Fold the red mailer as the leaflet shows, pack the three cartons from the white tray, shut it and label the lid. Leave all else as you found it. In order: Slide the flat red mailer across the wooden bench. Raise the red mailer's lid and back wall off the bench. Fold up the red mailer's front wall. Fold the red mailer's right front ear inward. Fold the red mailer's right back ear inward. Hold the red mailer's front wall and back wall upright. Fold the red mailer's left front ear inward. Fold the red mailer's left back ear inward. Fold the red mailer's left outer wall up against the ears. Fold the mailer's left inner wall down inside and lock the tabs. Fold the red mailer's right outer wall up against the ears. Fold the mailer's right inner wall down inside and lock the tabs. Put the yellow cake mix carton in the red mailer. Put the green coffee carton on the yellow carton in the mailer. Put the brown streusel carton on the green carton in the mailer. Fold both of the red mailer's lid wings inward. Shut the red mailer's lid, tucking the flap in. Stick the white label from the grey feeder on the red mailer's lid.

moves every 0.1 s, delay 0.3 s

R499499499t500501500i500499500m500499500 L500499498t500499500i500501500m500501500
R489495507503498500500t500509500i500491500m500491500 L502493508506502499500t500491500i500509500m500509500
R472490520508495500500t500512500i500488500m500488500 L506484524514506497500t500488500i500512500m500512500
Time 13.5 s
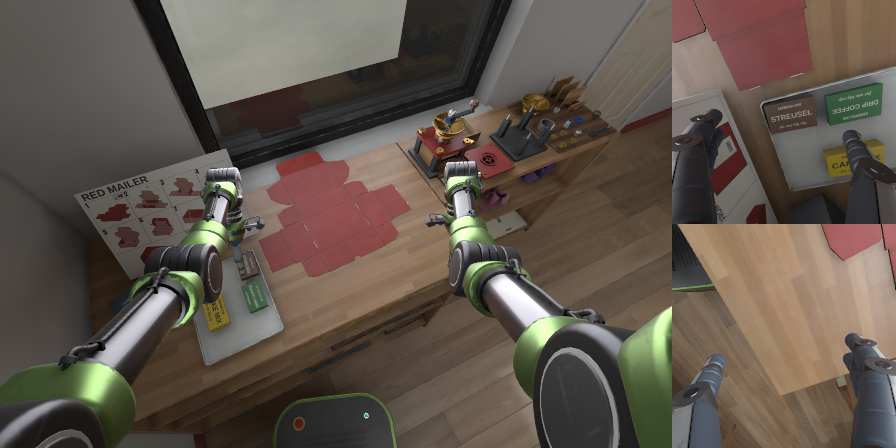C557 R582721376500600500490500599126t500425646i512574647m488574647e564637313 L430721371500600500510500401126t500575645i512426647m488426647e436631309

R456485529512493500500t500511499i500489499m500489499 L509475535521510496500t500489500i500511500m500511500
R447482532514492500500t500510499i500490499m500490499 L511467538525512495500t500489500i500511500m500511500
R443480530515492501500t500511500i500489500m500489500 L512461534526513496500t500489500i500511500m500511500
R442478528515492502500t500512500i500488500m500488500 L513456529526513497500t500489500i500511500m500511500
R442477525514492503500t500512500i500488500m500488500 L514451523525513498500t500489500i500511500m500511500
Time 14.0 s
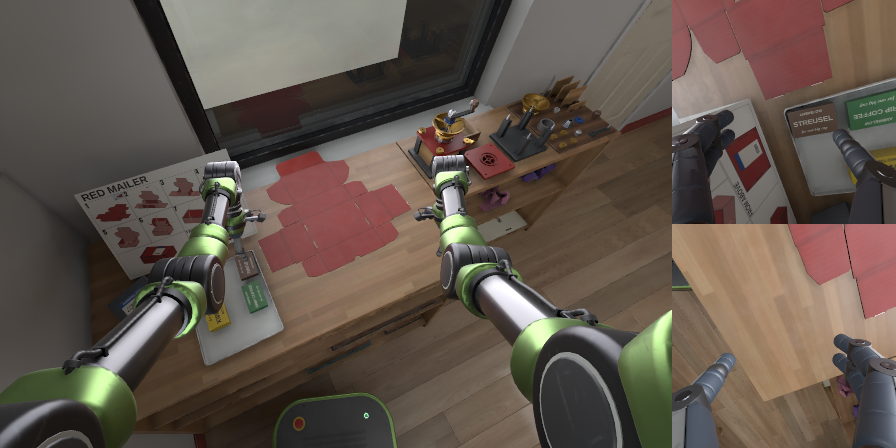C557 R569717385500599511483489598103t500439645i512559647m488559647e558638312 L433714382505598520501520402104t500561646i512440647m488440647e437636303

R442476521514492503500t500512500i500488500m500488500 L514448517524513498500t500489500i500511500m500511500
R441476518513492504500t500512500i500488500m500488500 L514445510524513499500t500489500i500511500m500511500
R440475515513492504500t500512500i500488500m500488500 L514444504523513500500t500489500i500511500m500511500
R439473512513493505500t500512500i500488500m500488500 L511455500518510500500t500489500i500512500m500512500
R439473508513493505500t500512500i500488500m500488500 L506474499511506500500t500488500i500512500m500512500
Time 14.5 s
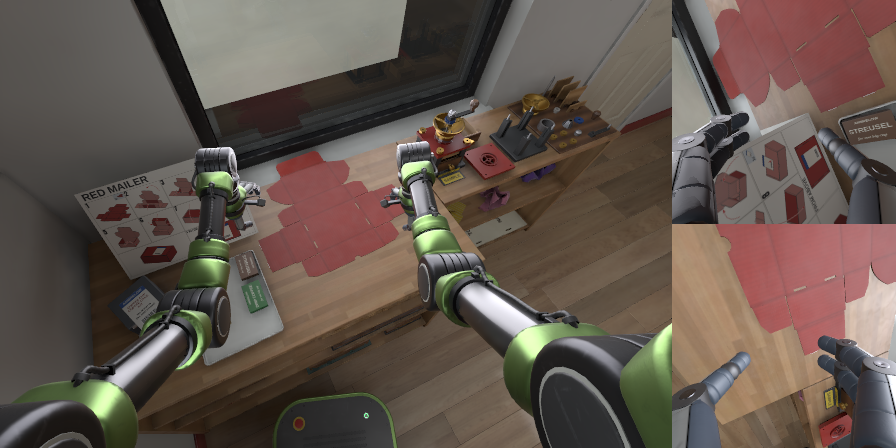C557 R544707397494595531472468591067t500458645i512541647m488541647e549641309 L439693393516584552484555418069t500544646i512457647m488457647e439645292

R439472505512492506500t500512500i500488500m500488500 L502490499t500488500i500512500m500512500
R439471502512492506500t500512500i500488500m500488500 Lt500487500i500513500m500513500
R440471499511492507500t500512500i500488500m500488500 L500499499500500500500t500487500i500513500m500513500
R441470495511492507500t500504499i500497499m500497499 Lt500496499i500502499m500502499
R442469492511492507500t500513495i500490497m500490497 Lt500490497i500508498m500508498
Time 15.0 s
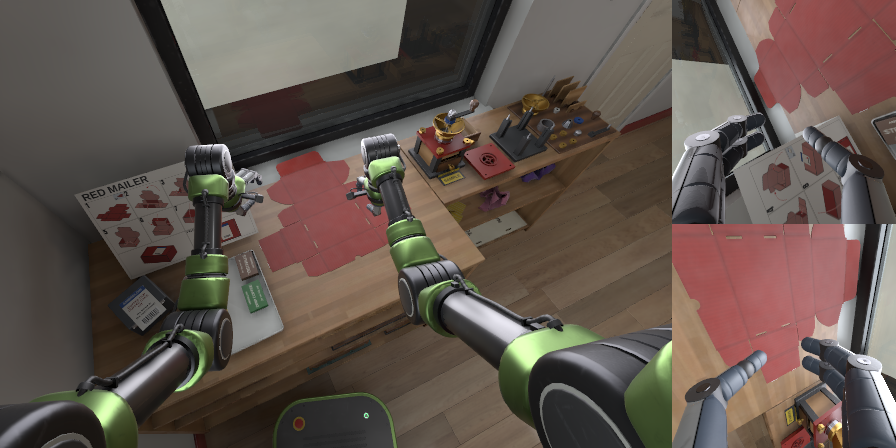C557 R517695402483586547465450579031t500476646i512524647m488524647e541643305 L442681394521574564477567430034t500526646i512475647m488475647e440648286

R442468488511492508500t500502500i500498500m500498500 Lt500495500i500505500m500505500
R454475489508494506500t500510497i500492498m500492498 Lt500491497i500507498m500507498
R474485493505496504500t500498502i500500501m500500501 Lt500484493i500513495m500513495
Rt500505499i500496499m500496499 Lt500498499i500502499m500502499
R499498499t500512495i500490497m500490497 Lt500495498i500505499m500505499
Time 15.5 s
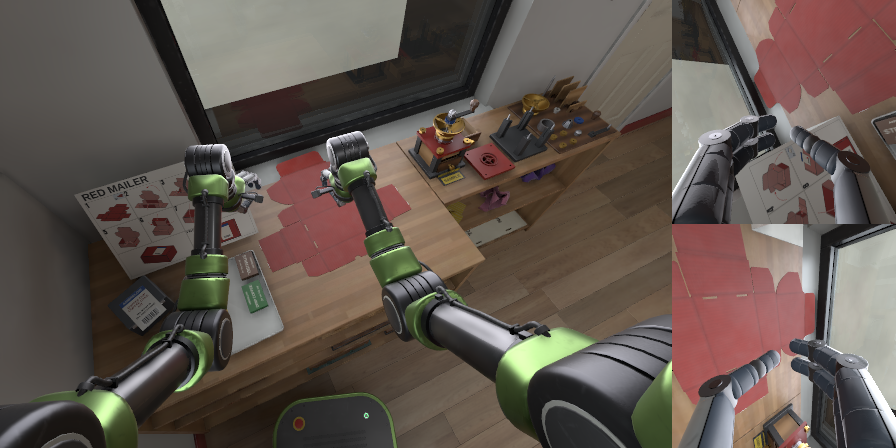C557 R492682399469576557463435566010t500487644i512514645m488514645e534645300 L442681394521574564477567430012t500514645i512485646m488485646e440648286

Rt500501500i500499500m500499500 Lt500510505i500495504m500495504
Rt500493503i500504502m500504502 Li500496503m500496503
hold
hold
R501499498 L501499498i500499500m500499500
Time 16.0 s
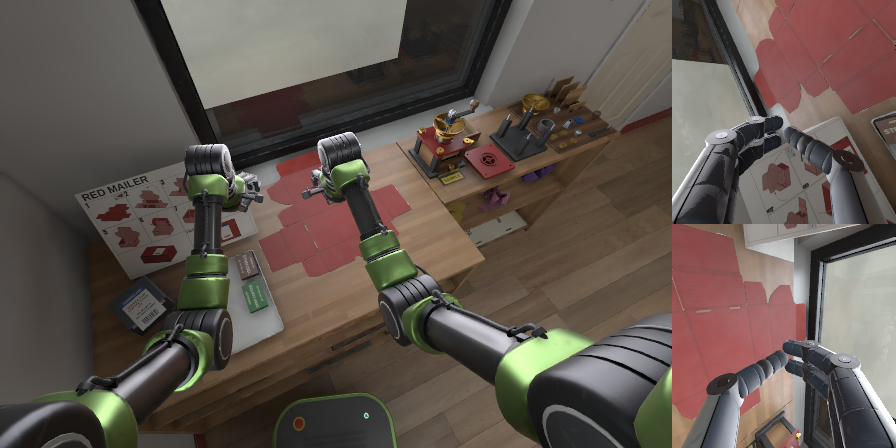C557 R489681399466574558463433564005t500489644i512511646m488511646e534645299 L442681394521574564477567429009t500514645i512488647m488488647e440648286

hold
R502499498t500499500
hold
hold
L500498499
R500499499 B500499500
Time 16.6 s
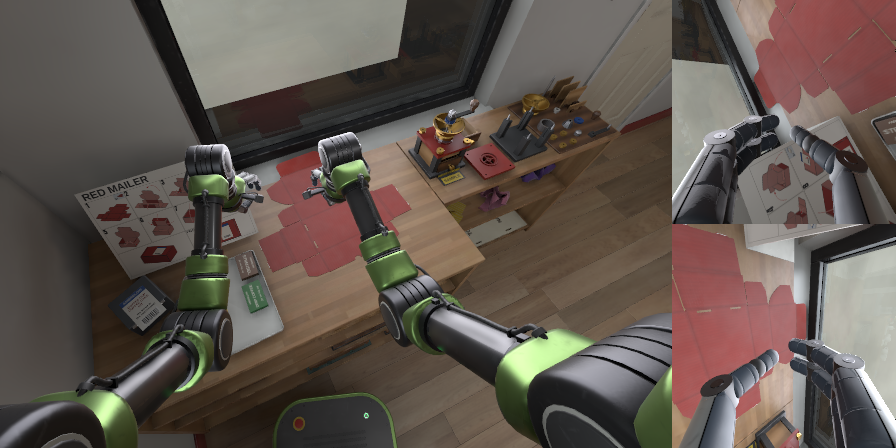C557 R489681398466574558463433564011t500485645i512514646m488514646e534646299 L442681394521574564477567429012t500515646i512486647m488486647e440648286

B501495503
B502486508
B503476513
B504467518
B506459522
L504499499 B508452526
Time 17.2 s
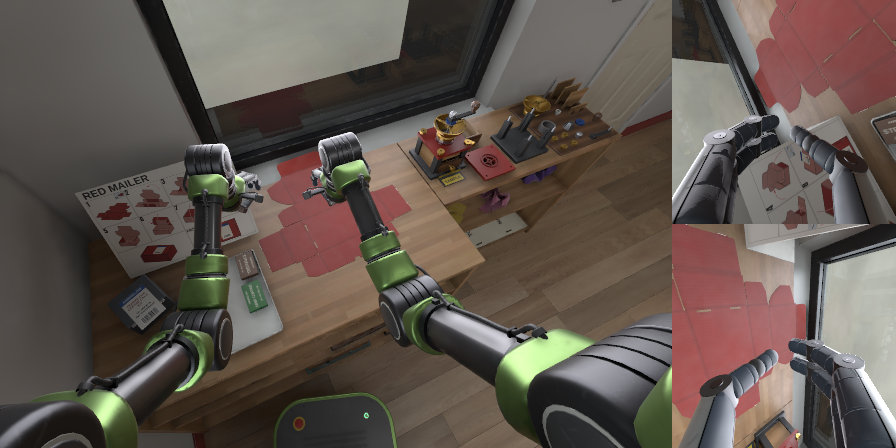C557 R490681399467574558463433564012t500485645i512514646m488514646e537646300 L443681394521574564477567430012t500515646i512486647m488486647e444648287

B509446529
B509441532
B509437534
B510435535
B511435536
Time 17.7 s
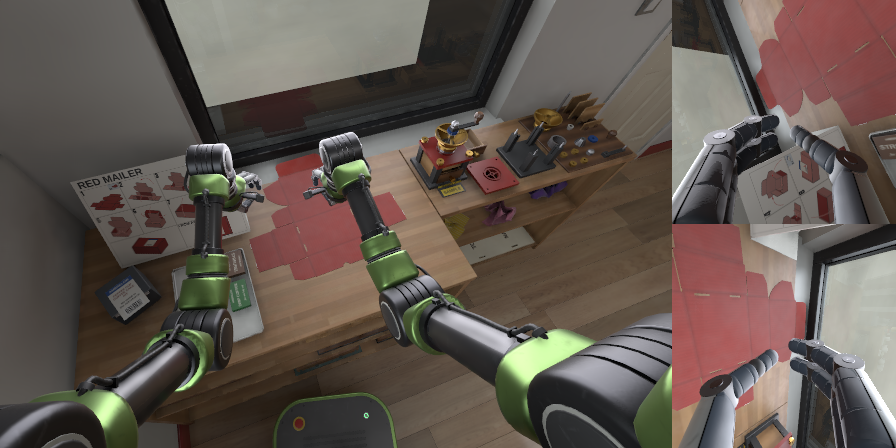C557 R489681399467574558463433564012t500485645i512514646m488514646e537645300 L443681394521574564477567430012t500515646i512486647m488486647e443648287

B511435536
B510436535
B509439533
B509444531
B508450527
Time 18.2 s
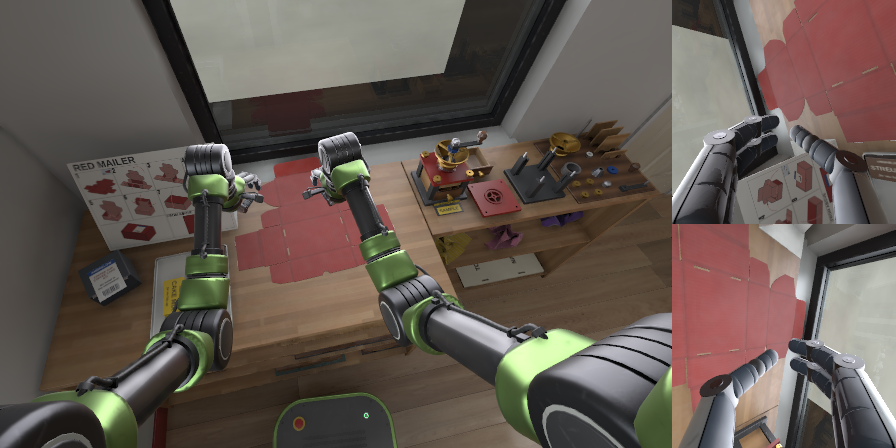C557 R489681399466574558463433564012t500485645i512514646m488514646e536645300 L442681394521574564477567429012t500515646i512486647m488486647e443648287

B507456524
B505464520
B504472515
B502481510
B501491505
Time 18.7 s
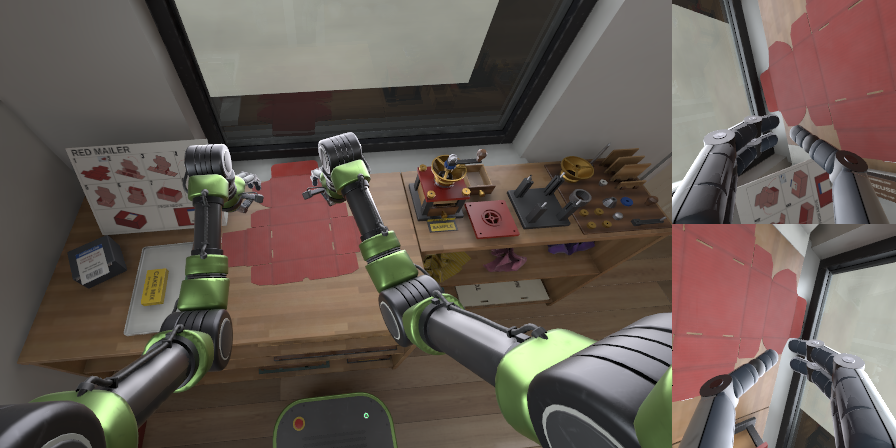C557 R489681398466574558463433564012t500485645i512514646m488514646e534645299 L442681393521574564477567429012t500515646i512486647m488486647e440648286

hold
hold
hold
hold
hold
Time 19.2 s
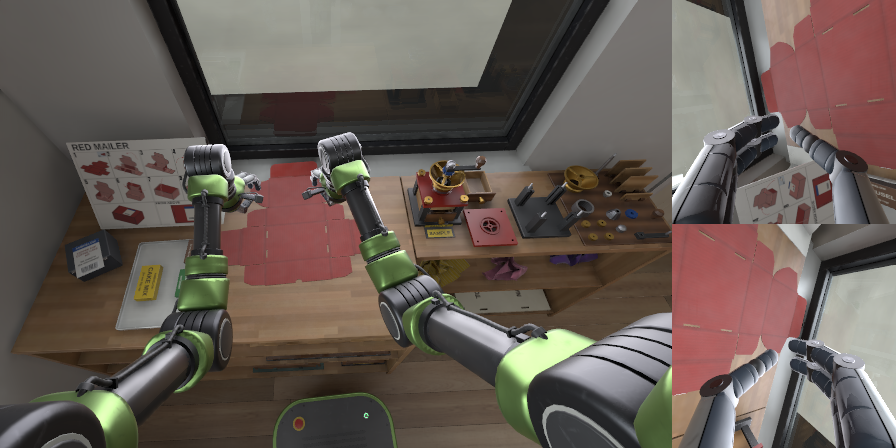C557 R489681398466574558463433564012t500485645i512514646m488514646e533646298 L442681393521574564477567429012t500515646i512486647m488486647e439648286

hold
hold
hold
hold
hold
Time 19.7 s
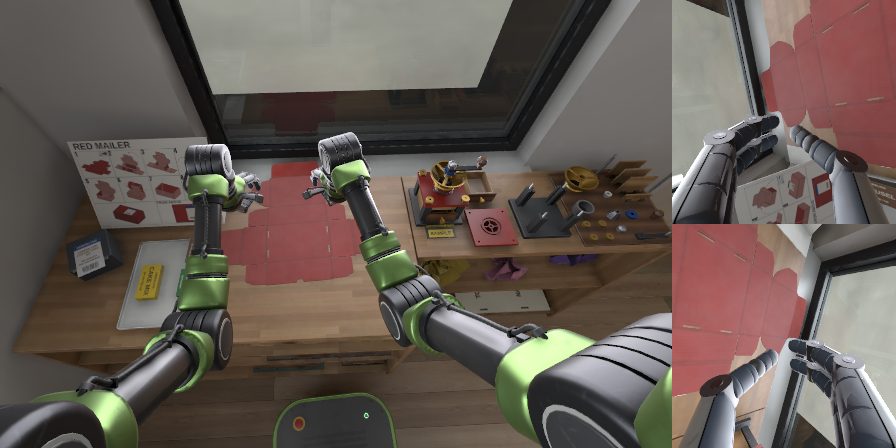C557 R489681398466574558463433564012t500485645i512514646m488514646e534645299 L442681393521574564477567429012t500515646i512486647m488486647e440648286

R500503499e500503502 L500503499e500503502
R501509499e500509502 L501509499e500509502
R501517499e500517502 L501517499e500517502
R501524499e500522502 L501524499e500522502
R501530499e500525501 L500530499e500525501
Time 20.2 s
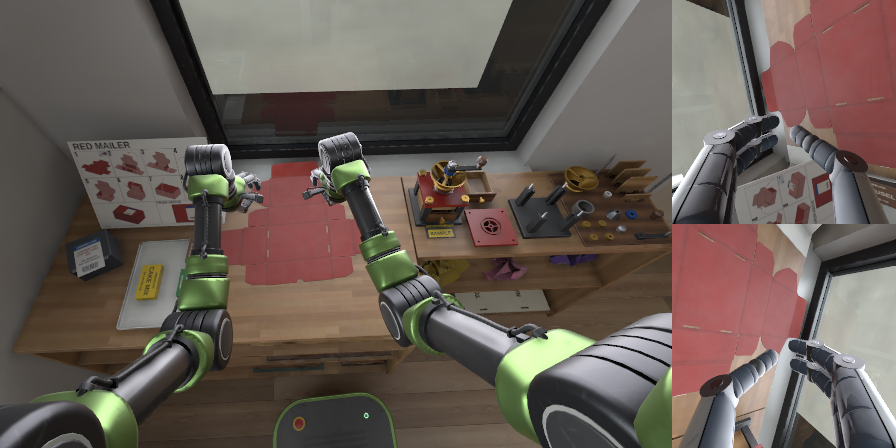C557 R489681398467574558463433564012t500485645i512514646m488514646e534646299 L442681394521574564477567429012t500515646i512486647m488486647e440649286

R500530499e500525501 L500530499e500525501
R500528499e500525501 L500528499e500525501
R500525499e500525501 L501525499e500525502
R501525499e500525502 L501524499e500525502
R501525499e500525502 L501524499e500525502
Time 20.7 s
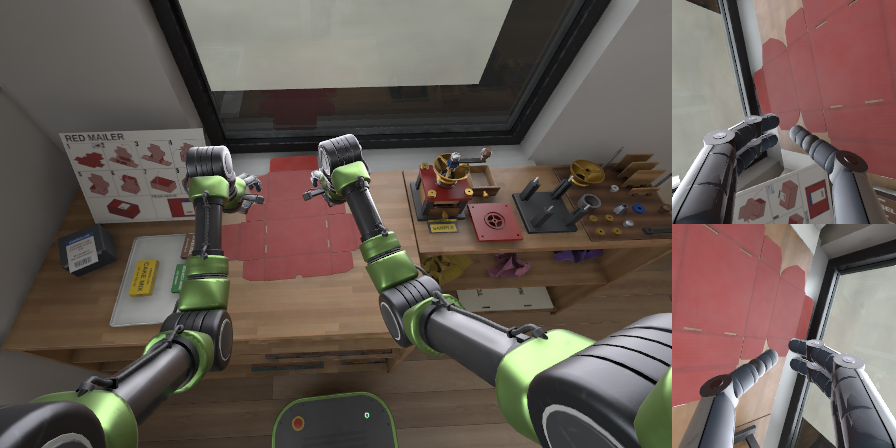C557 R489683398467574558463433564012t500485645i512514646m488514646e534647298 L442683394521574564477567429012t500515646i512486647m488486647e440650286

R501525499e500525502 L500524499e500525502
R500524499e499525502 L500524499e500525502
R500524499e499525502 L500525499e500525502
R500524499e499525502 L501525499e500525502
R501525499e500525501 L501525499e500525501
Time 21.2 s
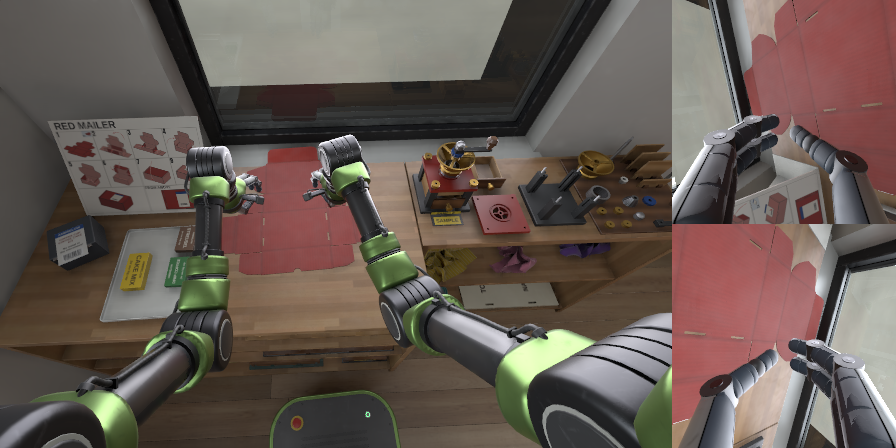C557 R489683399466574558463433564012t500485645i512514646m488514646e534647299 L442683394521574564477567429012t500515646i512486647m488486647e440650286

R501525499e500525501 L501525499e500525501
R501522499e500525502 L500522499e500525502
R500516499e499522503 L500516499e500522503
R500508499 L500508499
hold
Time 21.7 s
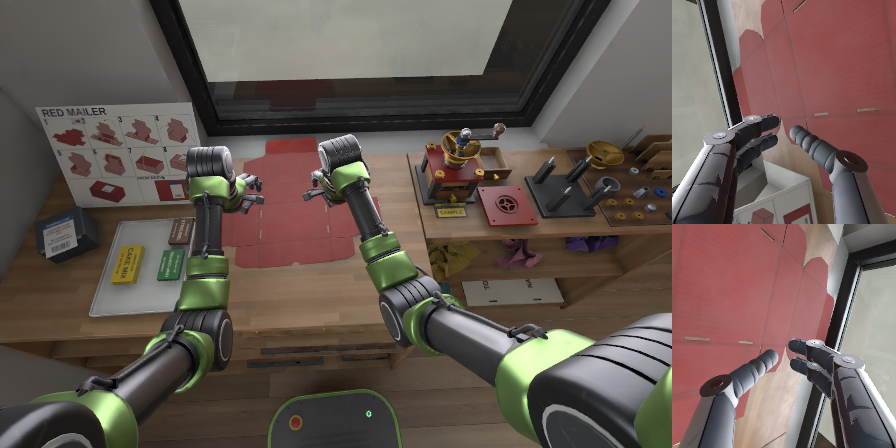C557 R489683399466574558463433564012t500485645i512514646m488514646e534647299 L442683394521574564477567430012t500515646i512486647m488486647e440650286

hold
hold
hold
hold
R494514507 L509513509
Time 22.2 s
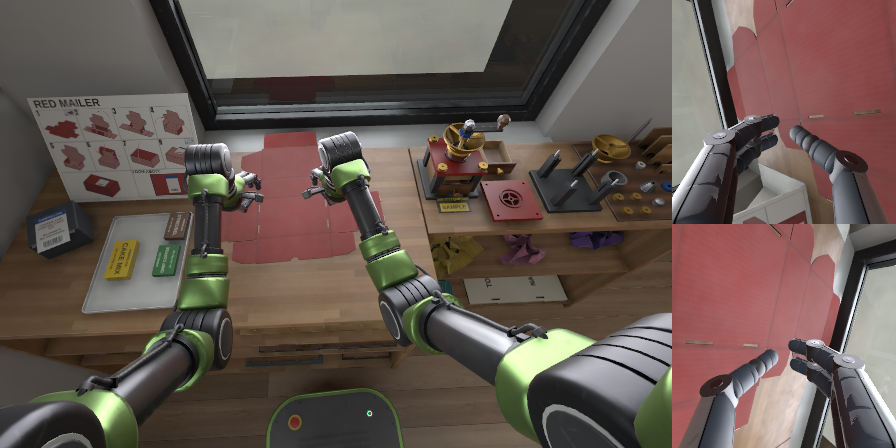C557 R489681399466574558463433564012t500485645i512514646m488514646e534645299 L442681394521574564477567430012t500515646i512486647m488486647e440648287

R488528515 L516526518
R486537516 L519535520
R490537513500501500500 L515536516
R494533506 L509533508
R498529501 L504530502
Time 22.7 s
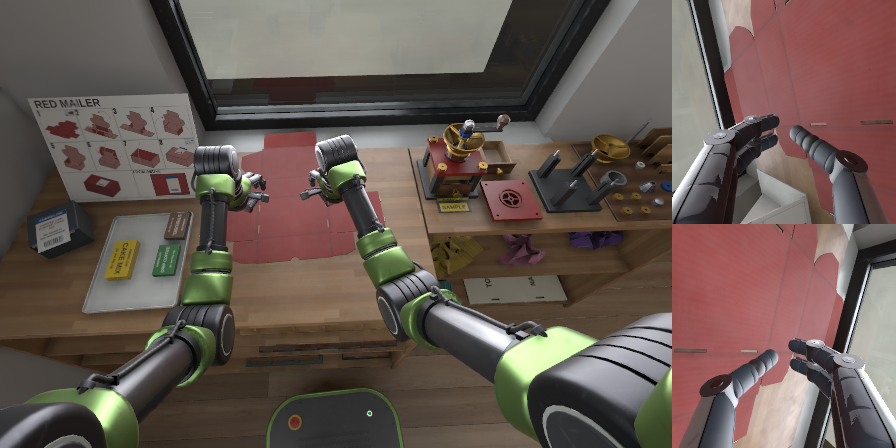C557 R486689403467574558463433564012t500485645i512514646m488514646e532643302 L446688399521574563477567429012t500515646i512486647m488486647e442647290

R500523498500500500500 L501525498
R501519498 L500520498
R500514499 L500515499
R500512499 L500512499
R500511499 L501511499
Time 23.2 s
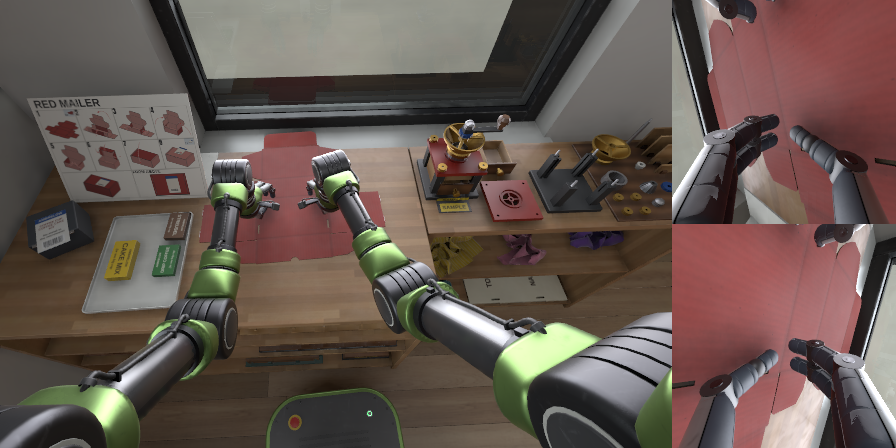C557 R484701404467574558463433565011t500485645i512514646m488514646e531642304 L448701401521574564477567429012t500515646i512486647m488486647e442646291

R500510500t500494503 L501510501t500505502
R500509501t500491504 L501509501t500508503
R501508499t500489505 L503508500t500511505
R508507489t500487505 L510507489t500513505
R517507477t500485506 L519507477t500515506
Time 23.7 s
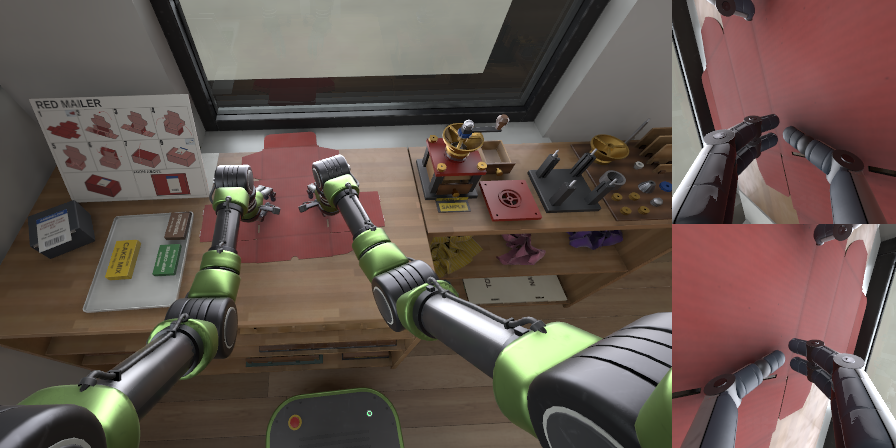C556 R484703406467574558463433564004t500493642i512514646m488514646e531641306 L448703402521574564477567430004t500507642i512486647m488486647e442646293

R524507467t500482506 L525507467t500517506
R527506461t500479507 L527505462t500521507
R526506462t500477507 L526505462t500523508
R524506466t500475507 L524506465t500525507
R522507469t500474507 L521508469t500525507
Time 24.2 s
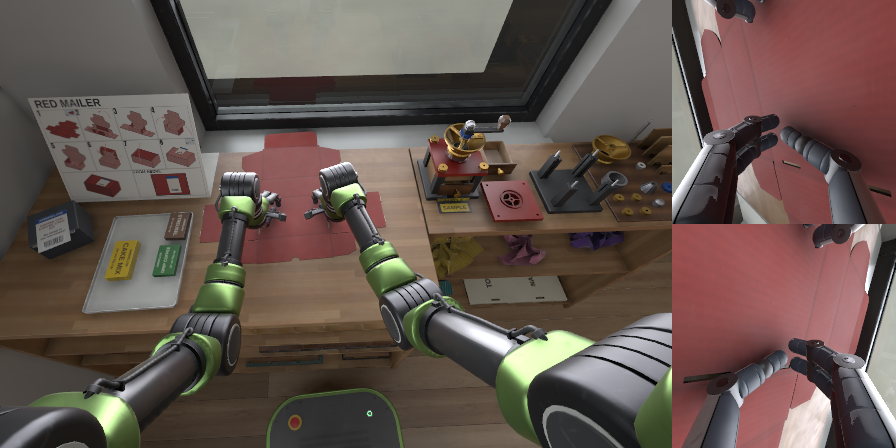C557 R491703396467574559464432564002t500494642i512514646m488514646e536648295 L455703393521574564477568430002t500506642i512486647m488486647e445651283

R520508472t500473507 L519508472t500526506
R519509474t500472506 L518509474t500527506
R518509476t500471506 L517509475t500529506
R517509477t500470506 L515509477t500529506
R515509479t500469506 L513509479t500531506
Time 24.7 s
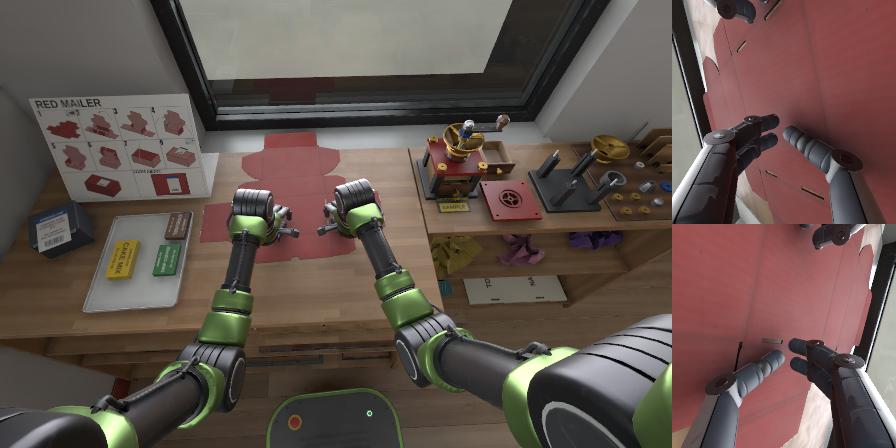C556 R499703386466573559464432564005t500491643i512514646m488514646e542654283 L463703382521573565477568431005t500509644i512486647m488486647e447655273

R512510483t500468506 L511510483t500531506
R510510486t500467506 L509510485t500532506
R508510488t500467506 L507511488t500533506
R507511490t500466506 L505511490
Rt500465505 L504511493t500534506
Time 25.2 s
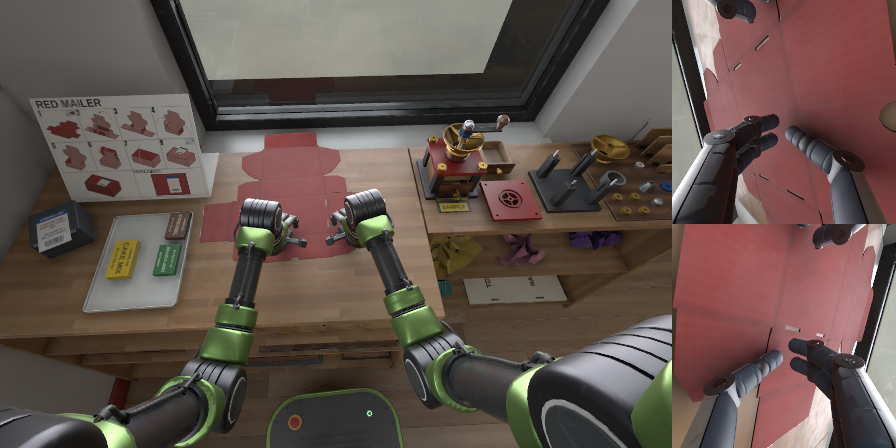C556 R503702380466573559464432563007t500489644i512514646m488514646e545657277 L467702376521573565477568431008t500511644i512486647m488486647e447657267

R504510494 L503510494t500535505
R504503495t500464505 L503503494t500535505
R504495494t500464505 L502495494t500535505
R504488495 L501488495t500533505
R501483498499501499500t500485503 L497484498498501500500t500533502i500496500m500496500
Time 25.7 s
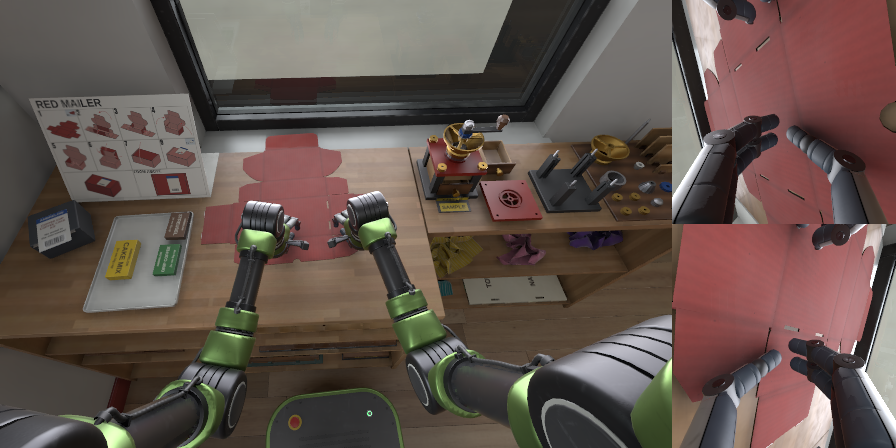C556 R504702378466573559464432563010t500486645i512514646m488514646e546657276 L469702375521573565477568431010t500514645i512486647m488486647e447657266

R489478509499508499500t500508498i500497499m500497499 L480484508499508500500t500527501
R476473521499515500500t500525492i500491497m500491497 L460486518499515500500t500518499
R466468531500520500500t500534486i500484493m500484493 L445488526500521500500t500506499i500498500m500498500
R465470532500521500500t500527487i500484493m500484493 L440488529500523500500t500496500
R475479522500515500500t500493504i500508503m500508503 L440487530500523500500t500478499
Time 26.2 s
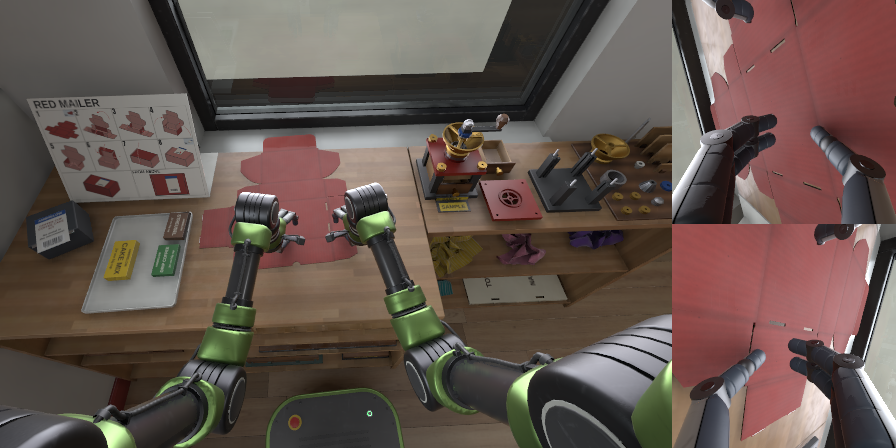C556 R501693380472574561469433567012t500481646i512511645m488511645e542656279 L463695376526574562471567431045t500545649i512483647m488483647e445656269

R488489510500508500500i500510504m500510504 L441487529500522501500t500476498
L442487529501522501500t500480497
L446487527501521501500
L462491519500515500500
L481495509500508500500
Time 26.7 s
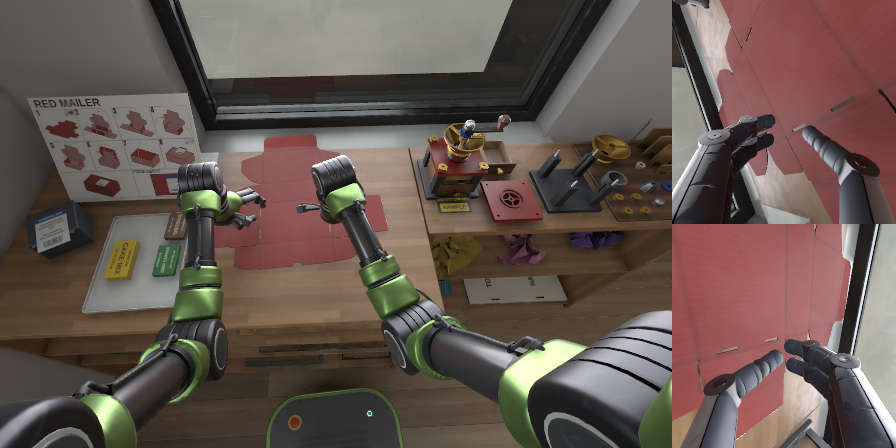C557 R492686388485575565482433573007t500487645i512511646m488511646e536651289 L438690389546574549450567445024t500524647i512482647m488482647e436648286

hold
L500499499
hold
R501499499
hold
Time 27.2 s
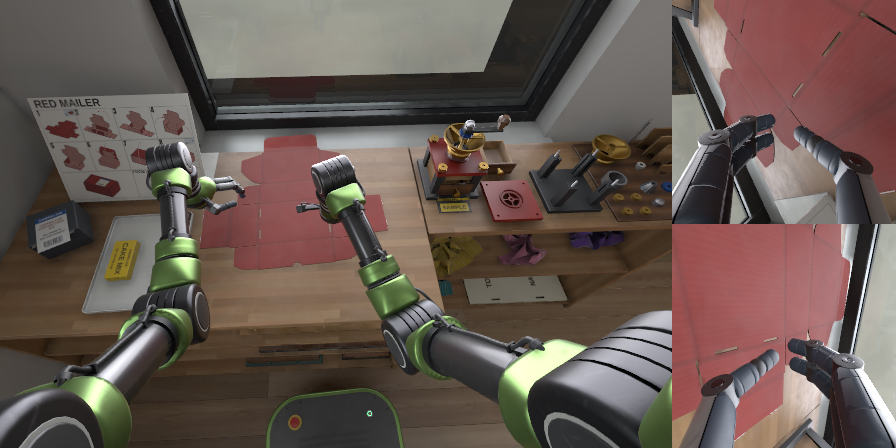C557 R492686388484575565482433572010t500486645i512513646m488513646e536651289 L429688394552574543443567453020t500520646i512482647m488482647e430643294

R500500500 L501500500
R501500500 L502500500
R501500500 L502500500
hold
hold
hold
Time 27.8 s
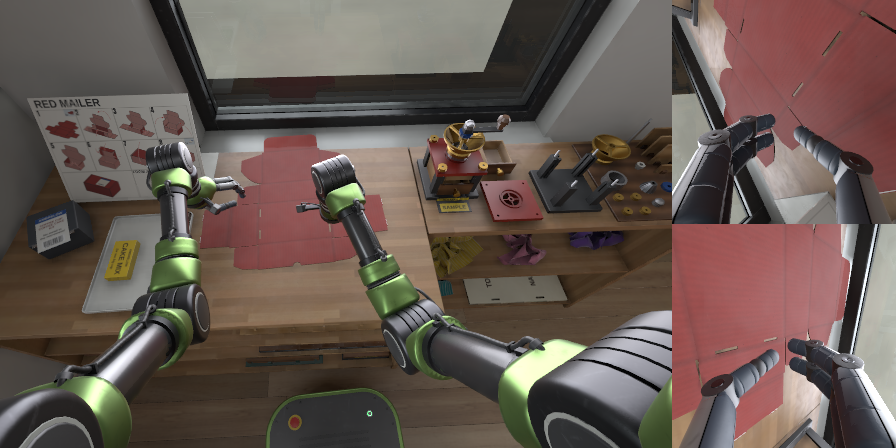C557 R492686389484575565482433572010t500486645i512513646m488513646e535651289 L429688394552574543443567453020t500520646i512482647m488482647e430642294

R515500513501488498500 L497500506501507503500
R529500526501476496500 L493500512502513506500
R539501534502467494500 L491502516503518507500
R539503534502465494500 L491504516504519508500
R536504530502464494500 L492505514504519508500
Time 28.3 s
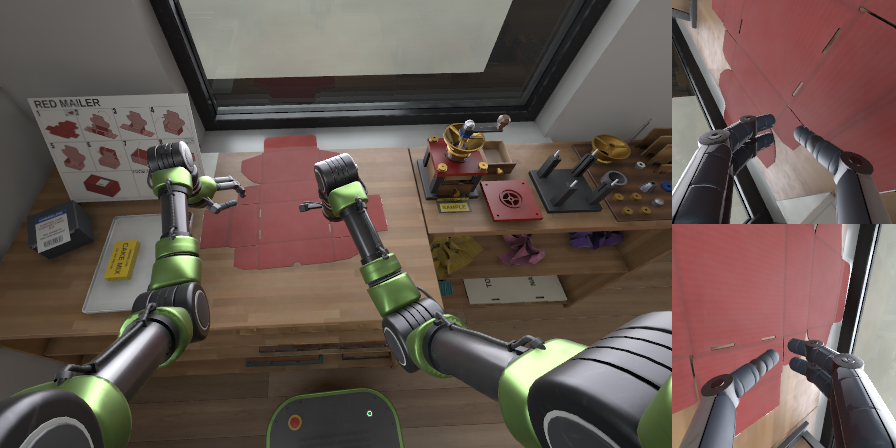C557 R498686395476575562468433568010t500486645i512513646m488513646e537650292 L427689397553575539436566459020t500520646i512482647m488482647e430641297

R532504527502464494500 L493505511504519508500
R528505522501464493500 L494506508503519507500
R525507520501465493500 L496508506503519507500
R521508517502465493500 L498509505504518507500
R518509515502464494500 L499511502503515507500
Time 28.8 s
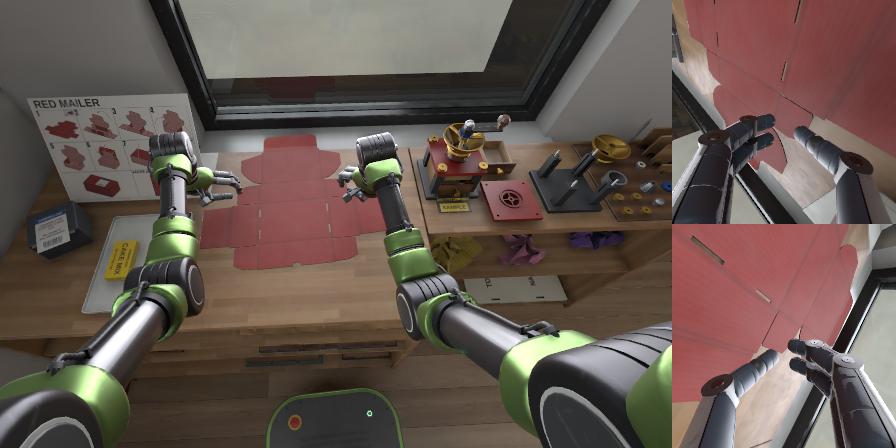C557 R512688407453577544433437539010t500486645i512513646m488513646e542644303 L424691402554580527421559484020t500520646i512482647m488482647e428634305

R514510511502464494500 L500514500502510505500
R511511508502465493500 L502516497
R506514504502470494500 L502517497
R503518502502476495500 L502516497
R501522498501486497500 L501513498
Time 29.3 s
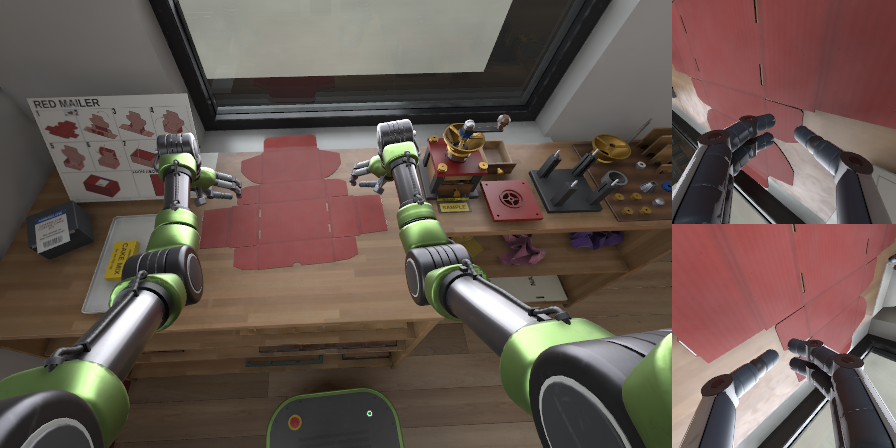C557 R518692412444580520418443500010t500486645i512513646m488513646e545636314 L423697403553583520416554500020t500520646i512482647m488482647e428631307

R500524497 L500510498
R499521497 L500506498
R499515498 L501506498
R500508499500500500500
L502505498t500505502
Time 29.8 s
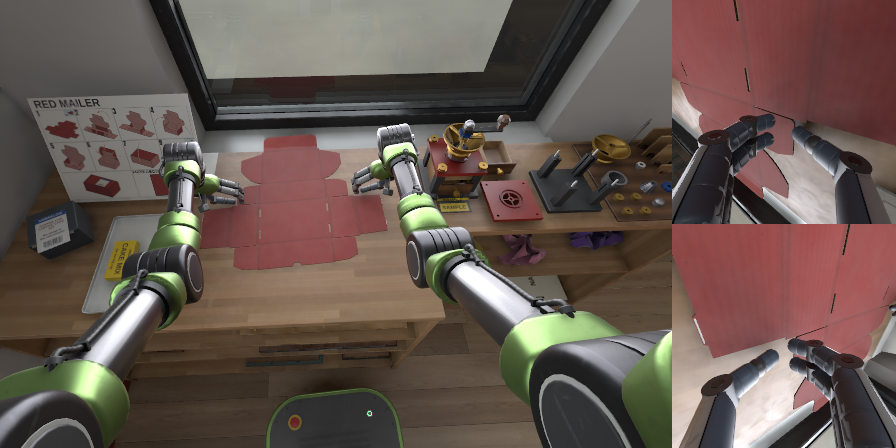C557 R518702412444583508418446482010t500486645i512513646m488513646e545633319 L423702403552583520415553500017t500516644i512482647m488482647e428631308

R500504496t500496502 L503504496t500506503
R502504494t500494502 L505504494t500507503
R505503490t500493503 L509504490t500508503
R509503485 L512504485t500509503
R513503480t500491504 L515504480t500510503
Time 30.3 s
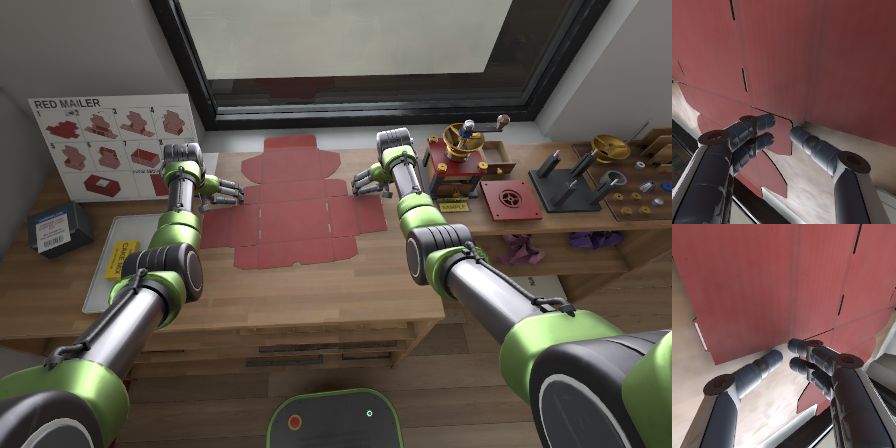C557 R519703412444583509418447481005t500490643i512513646m488513646e545632319 L423702403552583521415553500016t500515644i512482647m488482647e428631308

R516503477t500490504 L518505476
R518503474t500489504 L520505474t500511503
R520503473t500488504 L522505472t500511503
R521504472t500488504 L523506471499500499500
R521504472t500487504 L523506471t500511504
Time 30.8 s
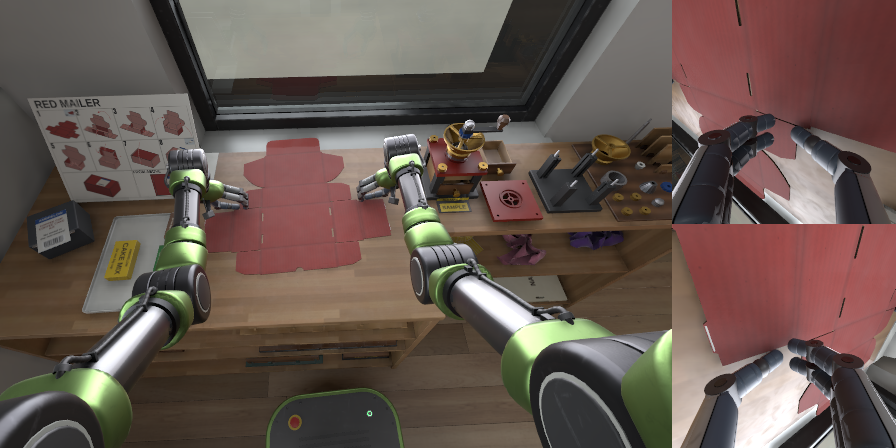C556 R524703406444583509418447481006t500490644i512513646m488513646e548640311 L429702396552583521415553500017t500516644i512482647m488482647e432639300

R520504472t500486504 L522506472t500511504
R519504474 L521506473t500512504
R516505477t500486504 L519507476
R514505480t500485504 L516508479
R510505484 L513508484
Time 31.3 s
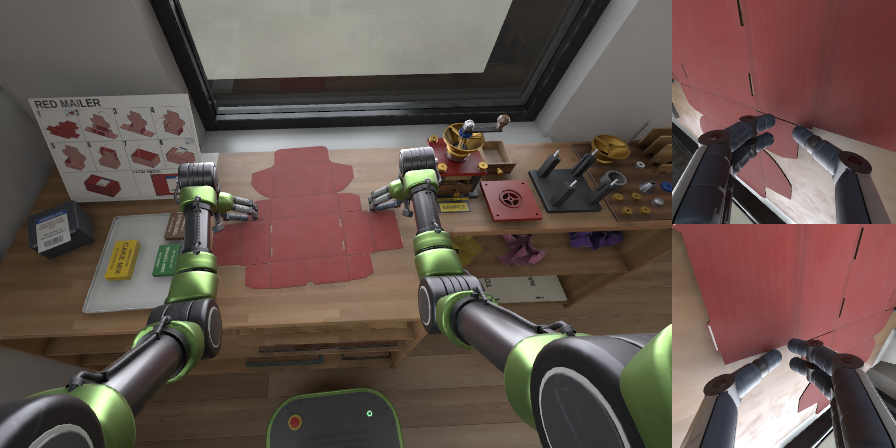C556 R532703395444582509418446481007t500489645i512513646m488513646e552647300 L437701386552583522415553501019t500518645i512482647m488482647e436647289

R507505488t500485504 L510508487
R504506492t500484504
Lt500512503
L504508495
Rt500483504
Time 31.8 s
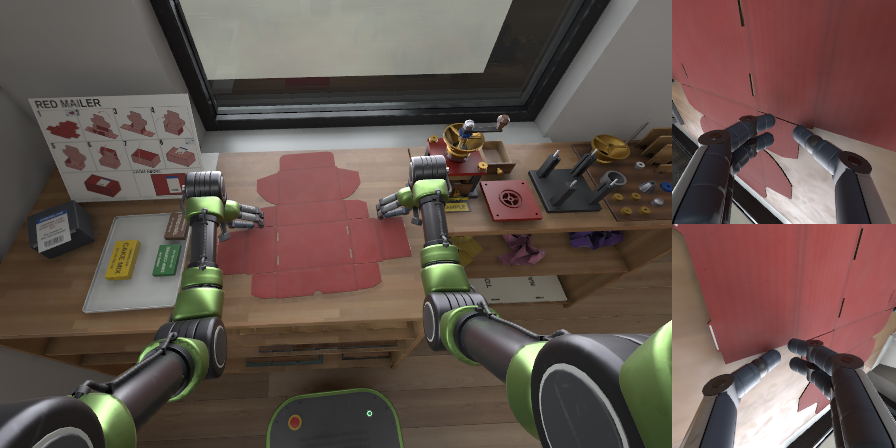C556 R536703391444582509418447481008t500488645i512513646m488513646e553650296 L441701381552583522415553501019t500518646i512482647m488482647e438650283

Rt500483505
R502505495t500482505 L504508495t500512502
R503506492 L505508492
R504506489 L507508488
R505506487t500482504 L508507486t500512503
R505506486 L508507486
R504507488t500482504 L506507489
R503506492 L504506492t500512503
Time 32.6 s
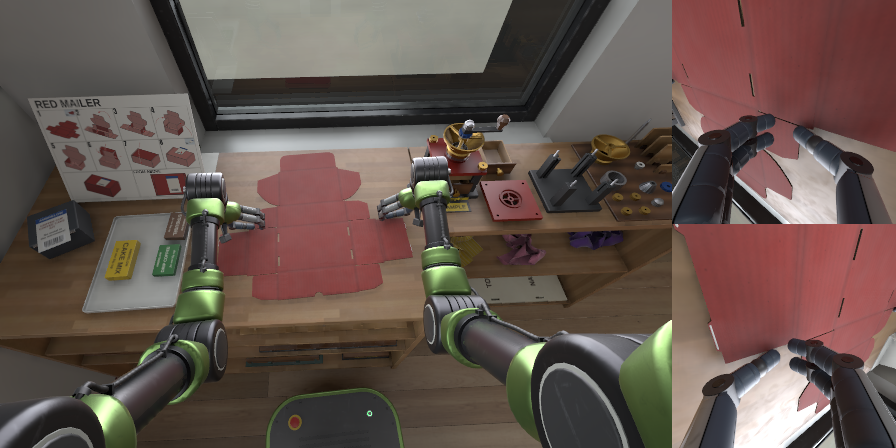C556 R537702389444582509418447481009t500487645i512513646m488513646e553651293 L442702380552583522415553501020t500519645i512482647m488482647e439651281

R503499496 L501500496
R503491499 L499492498
R503483500 L499483500
R498478502500502500500t500488503 L498476505499498499500t500509503
R475480511500510502500t500498501 L493476527498489496500t500498500
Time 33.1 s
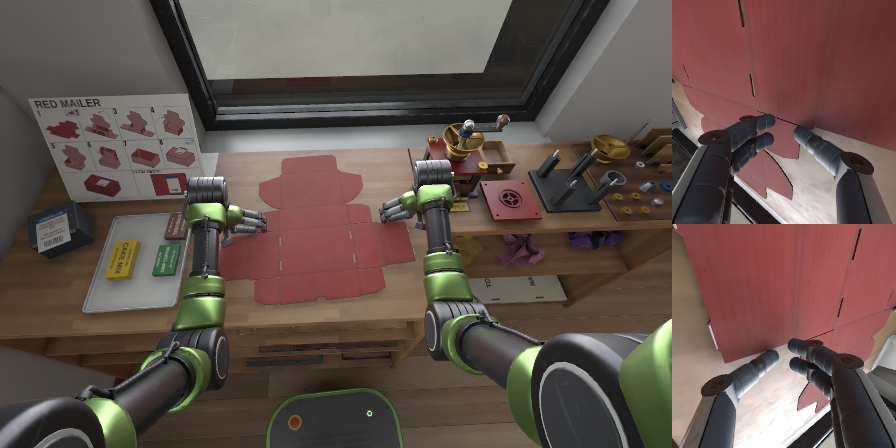C556 R538701387444583509418446481012t500483646i512513646m488513646e554651292 L443701377552583521415553501021t500520645i512482647m488482647e439652280

R450487520499519503500t500512497 L487480552496478492500t500491498
R432494528498526504500t500515496 L484487566494470490500t500490497
R427498531498530505500t500512497 L485492564493466489500t500493498
R427498531498533505500 L490496548494468490500
R430497529498534506500 L495501532495472492500
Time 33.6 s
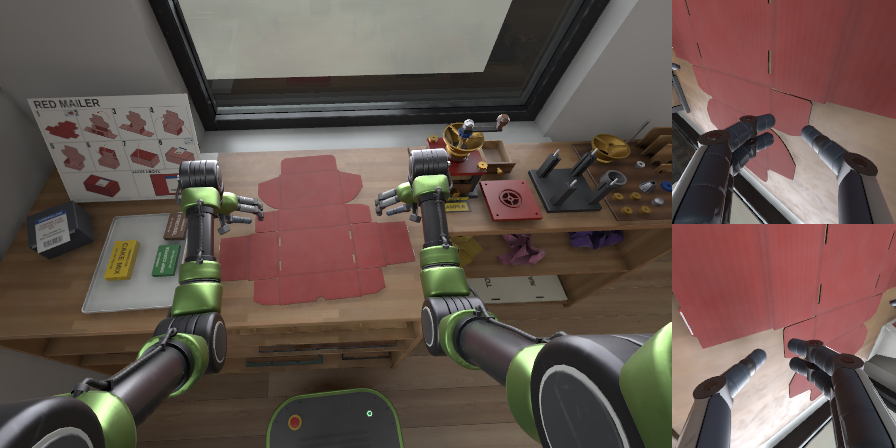C556 R528695391444581516417445493019t500477648i512513646m488513646e549649297 L440693389553580527420558485025t500524647i512482647m488482647e435644294

R435496526498535506500 L502513518497482495500
R441497524499535506500 L506524510
R448498521498536505500 L506522504500497499500
R455499518498536505500 L504513501
R463499514498536506500
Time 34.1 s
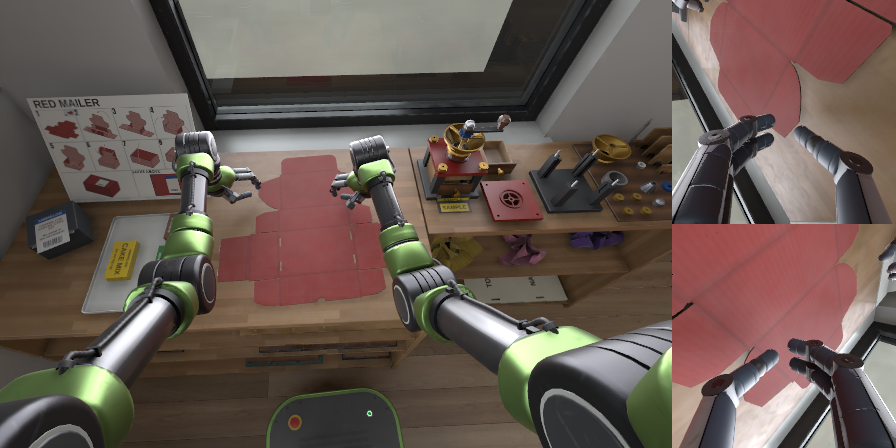C557 R498694405452578540429439535010t500486646i512513646m488513646e536641307 L438694406550577541441564452020t500519646i512482647m488482647e433633307

R471499511498535506500
R481499507498534506500
R488501504499531505500
R494514501499522503500
R498526500
